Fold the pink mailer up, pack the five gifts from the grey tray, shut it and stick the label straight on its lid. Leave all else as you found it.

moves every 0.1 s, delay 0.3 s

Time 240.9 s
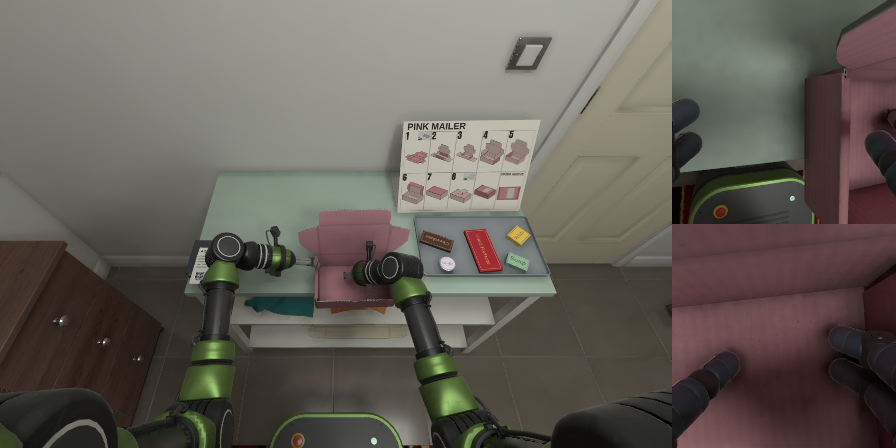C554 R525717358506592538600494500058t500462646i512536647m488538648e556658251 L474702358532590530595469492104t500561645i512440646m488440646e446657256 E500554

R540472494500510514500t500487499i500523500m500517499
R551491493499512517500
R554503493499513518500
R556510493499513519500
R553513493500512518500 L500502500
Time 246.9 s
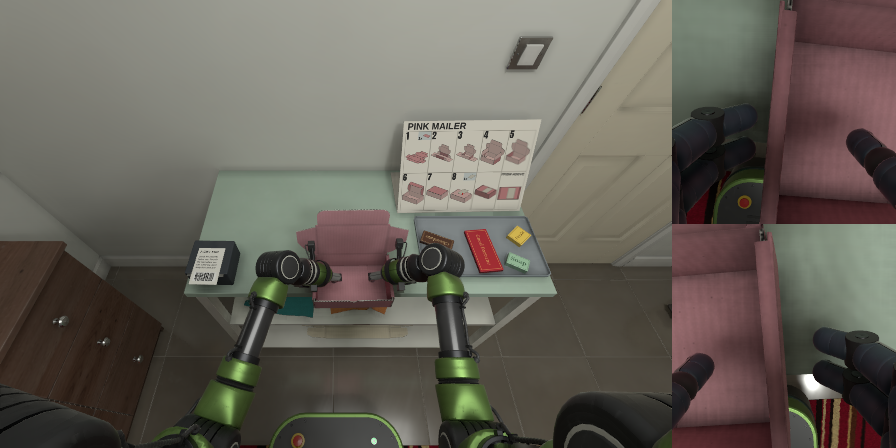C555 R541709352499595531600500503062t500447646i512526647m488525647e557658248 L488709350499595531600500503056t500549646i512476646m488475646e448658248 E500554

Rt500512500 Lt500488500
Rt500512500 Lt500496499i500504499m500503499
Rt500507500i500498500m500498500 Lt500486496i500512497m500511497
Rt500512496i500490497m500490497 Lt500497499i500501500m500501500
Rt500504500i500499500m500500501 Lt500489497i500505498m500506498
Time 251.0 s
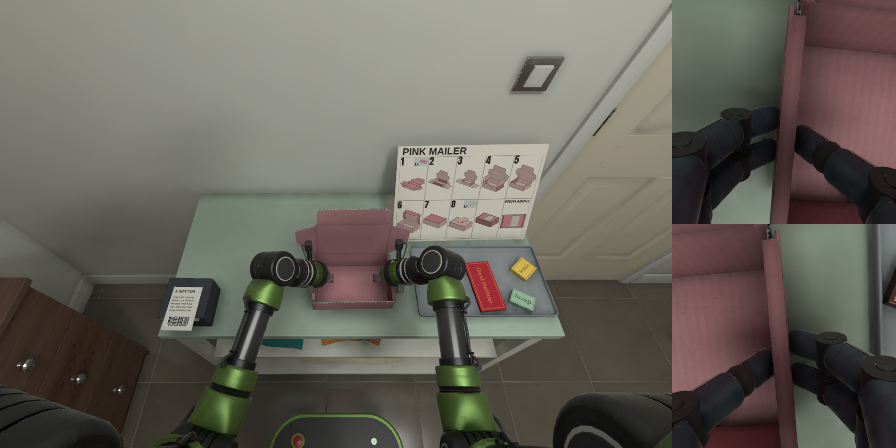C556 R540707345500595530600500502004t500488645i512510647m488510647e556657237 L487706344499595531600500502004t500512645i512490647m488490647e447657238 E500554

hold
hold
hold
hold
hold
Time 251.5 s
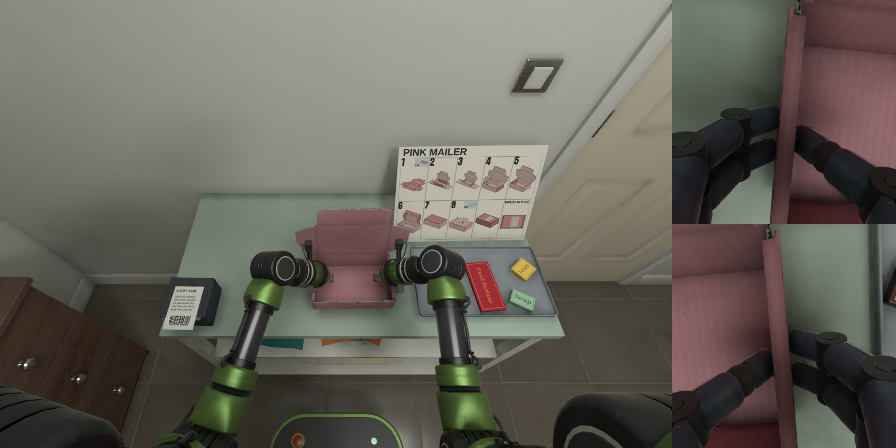C555 R540706347500595531600500502004t500488645i512510647m488510647e557657240 L487706346500595531600500502004t500512645i512490647m488490647e448657241 E500554

hold
hold
hold
hold
R500504500 L500504500
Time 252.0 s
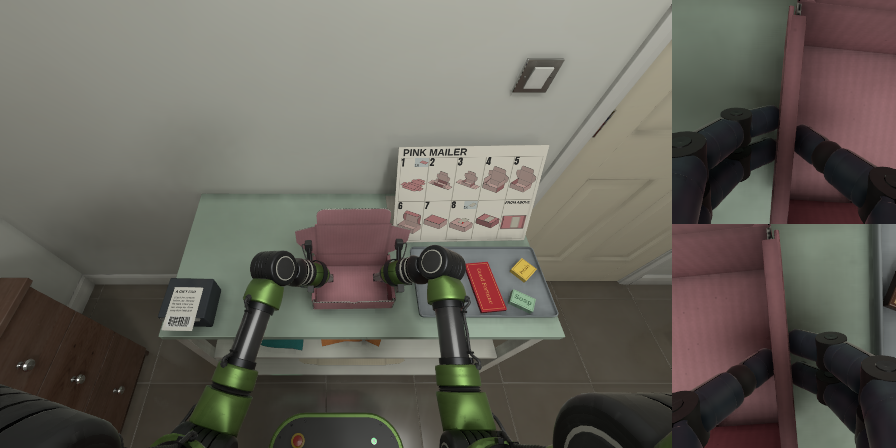C555 R540706347500595531600500502004t500488645i512510647m488510647e557657239 L487706346500595531600500502004t500512645i512490647m488490647e448657241 E500554

R499507500t500510496i500491496m500490496 L501507500t500491496i500510496m500510496
R499507500t500503499i500497499m500496499 L501507500t500497499i500503499m500504499
Rt500499500i500501500m500501500 L501505499t500501500i500499500m500499500
Rt500498500i500502500m500502500 Lt500502500i500498500m500498500
Rt500497500i500503500m500503500 Lt500503500i500497500m500497500
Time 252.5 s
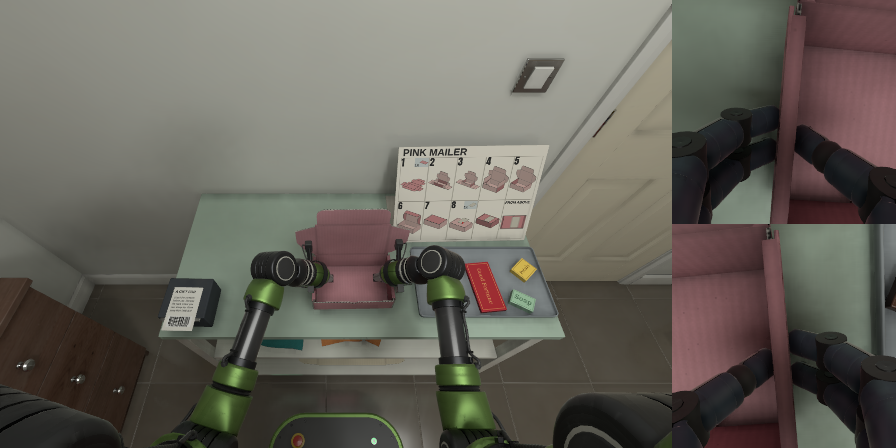C555 R540707347500595531600500502005t500488645i512510647m488510647e557657240 L487707346499595531600500502005t500512645i512490647m488490647e448657241 E500554

Rt500496500i500504500m500504500 Lt500504500i500496500m500496500
Rt500492500i500509499m500511499 Lt500508500i500491499m500490499
Rt500494500m500508499 Lt500506500m500492499
hold
Rt500498500i500502500 Li500498500m500498500
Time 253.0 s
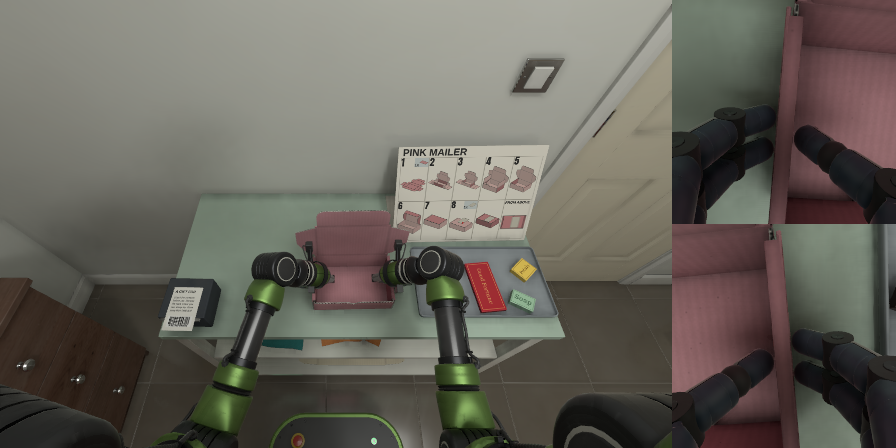C555 R540708347500595531600500502013t500484645i512514647m488514648e557657240 L487708346500595531600500502013t500516645i512486647m488486647e448657241 E500554

R500497498 L500497499t500501500
R500478498 L499480499
R499457496 L496462498
R496443488496500500500 L484455496502500500500
R493444479493500500500 L469460493503500500500
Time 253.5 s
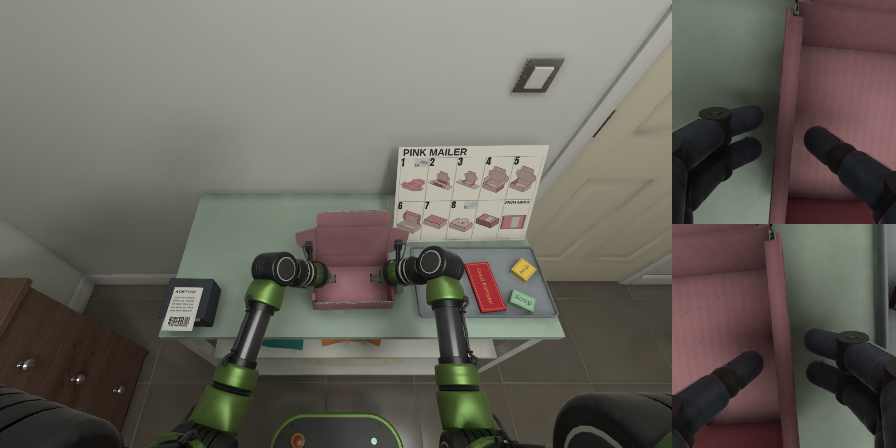C555 R540707347500595531600500502026t500478645i512521646m488521647e557657240 L487708346500595531600500502025t500521645i512479646m488479647e448657241 E500554

R493461480493500500500 L455472490505500500500
R496480487 L446481489506500500500
L442488487506500501500
L440491488506499501500
L440492488506499501500
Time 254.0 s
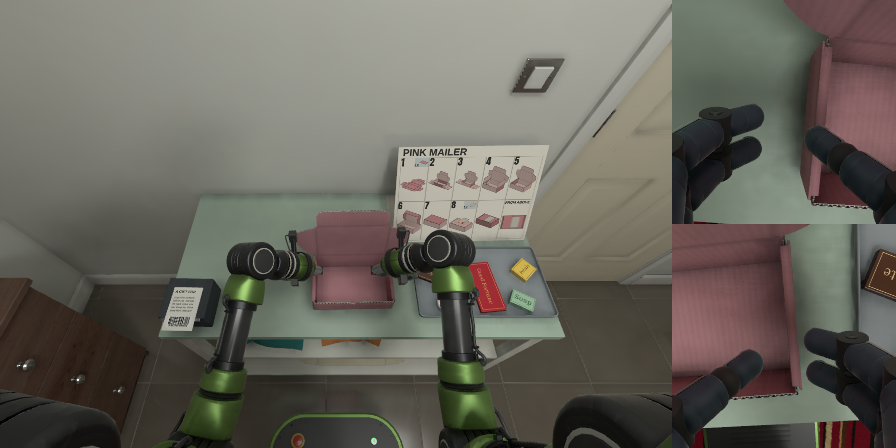C555 R538688342500597525600500502026t500478645i512521646m488521647e557657241 L477692344500594535600499502026t500522645i512479646m488479647e447657238 E500554

L443492488506500501500
L459494491504500501500
hold
hold
L499501499
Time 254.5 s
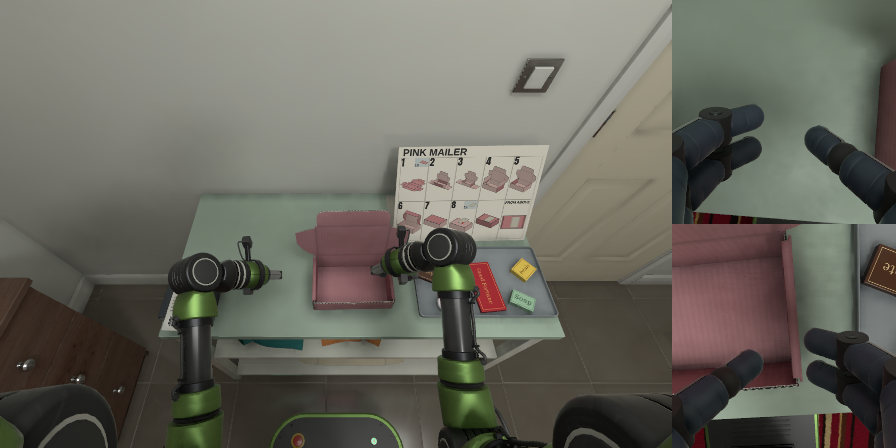C555 R538687341499597524600500502026t500478645i512521646m488521647e557657241 L453687340500590543600499502026t500522645i512479646m488479647e448657229 E500554

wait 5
L501501499
hold
hold
hold
B500499500
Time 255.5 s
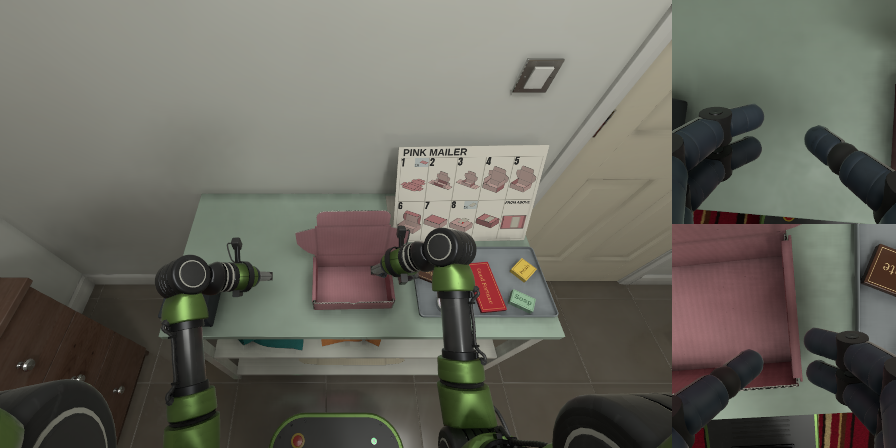C555 R538687341500597524600500502026t500478645i512521646m488521647e557657241 L449687339499590544600500502026t500522645i512479646m488479647e449657228 E500554

B500490500
B500476500
R502501498 B501464500
B501464500
B501474500
hold
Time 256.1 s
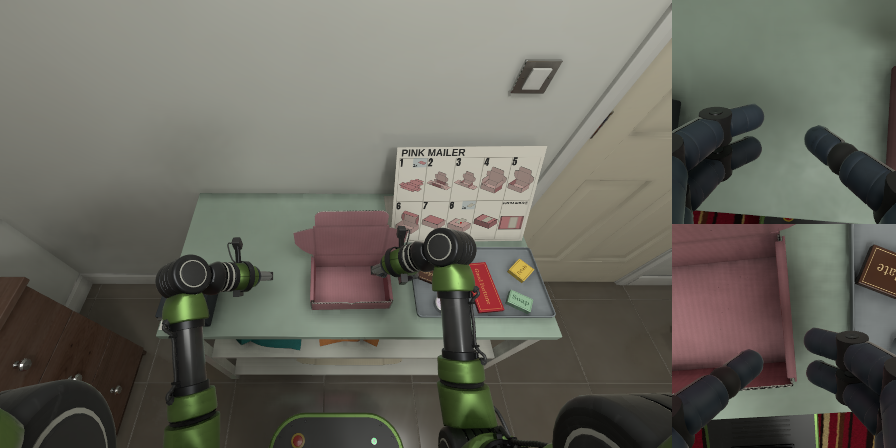C555 R539687341500597524600499502026t500478645i512521646m488521647e560657241 L451687340500590544600499502026t500522645i512479646m488479647e452657228 E500554

hold
hold
hold
hold
hold
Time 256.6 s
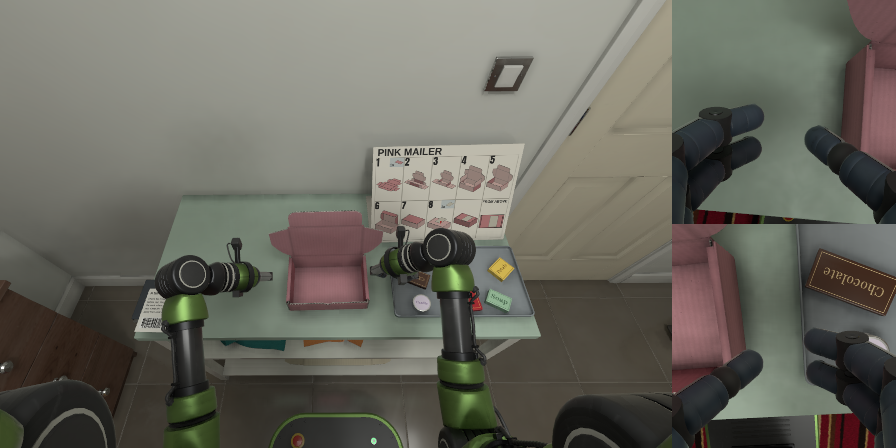C555 R536687341499597524600501502026t500478645i512521646m488521647e554657241 L448686339499590544600501502026t500522645i512479646m488479647e446657228 E500554

hold
hold
hold
hold
hold
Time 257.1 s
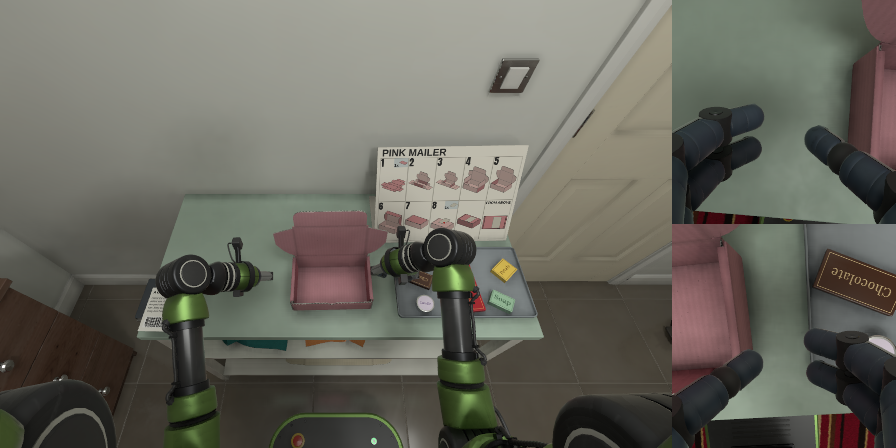C555 R537687341499597524600500502026t500478645i512521646m488521647e557657241 L449687340499590544600500502026t500522645i512479646m488479647e448657228 E500554

hold
R501500498 L501499499
R500496498e500495516 L501496499e496497517
R500489499e500488516 L500489499e496490517
R500480499e500479517 L500481498e497482516
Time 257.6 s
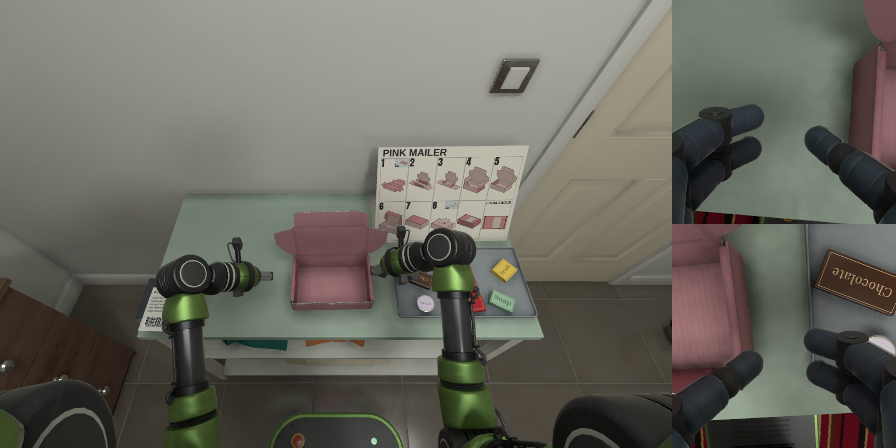C555 R538687341500597524600500502026t500478645i512521646m488521647e557657241 L450687340499590544600500502026t500522645i512479646m488479647e449657228 E500554

R500472499e500474518 L499472498e496476517
R500468498e500472518 L500468498e496474518
R500470498e500472518 L500469498e496474518
R500472499e500472517 L500472499e496475518
R500474499e500472517 L500475498e496475517
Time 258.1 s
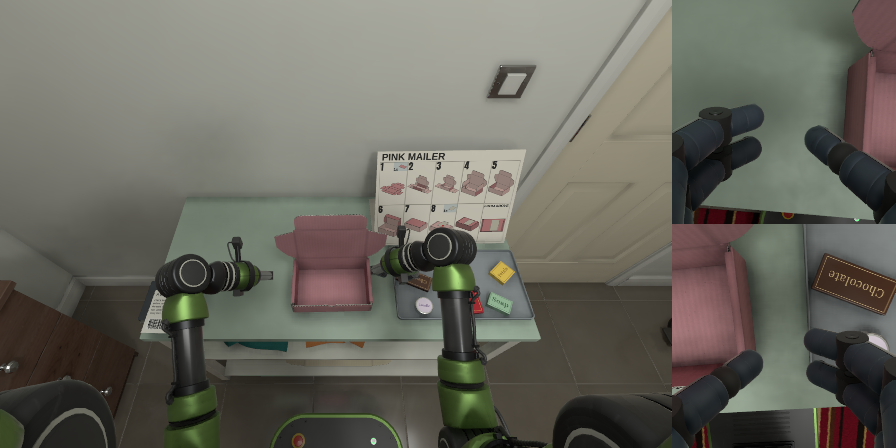C555 R538686341500597524600500502026t500478645i512521646m488521647e557657241 L450686339499590544600500502026t500522645i512479646m488479647e449657228 E500554

R500474499e500472517 L500475499e496475517
R500475498e500472517 L500476498e496474517
R500479498e500472515 L500479498e497474516
R500487498e500478515 L500487498e497480516
hold
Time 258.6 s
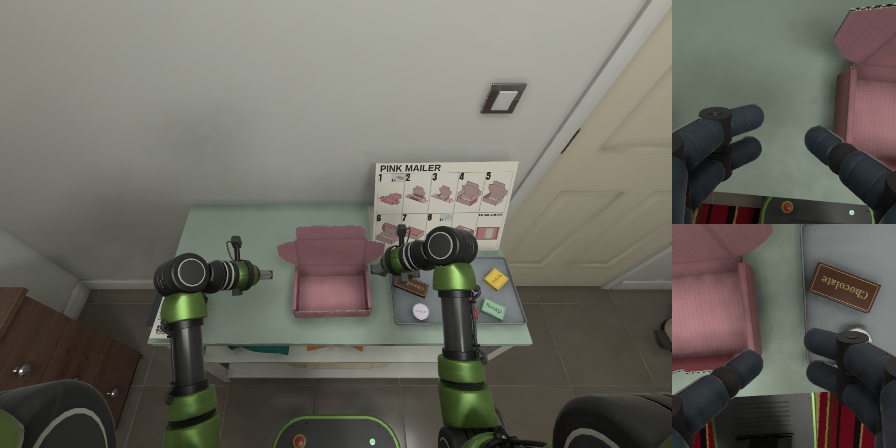C555 R538685341500597524600500502026t500478645i512521646m488521647e557657241 L450685339499590544600500502026t500522645i512479646m488479647e449657228 E500554

hold
hold
hold
hold
Rt500493502i500507502m500507502
